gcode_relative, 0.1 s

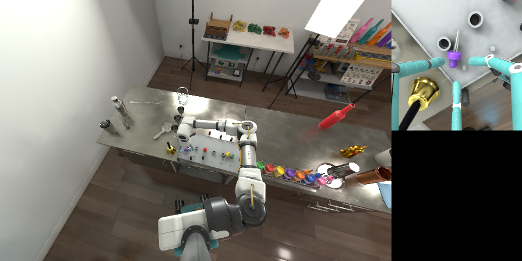R 502 -19 71, 6 2 -100, -100 3 -6, 45, tips 0 -29 199, 25 15 200, -25 14 200. Base. Camera 41 -18 1149, 49 -8 -87, -17 -98 0

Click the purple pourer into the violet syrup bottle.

G91 G1 X1.1 Y1.2 Z-7.3 A-0.2 B0.6 C0.1 S45.2
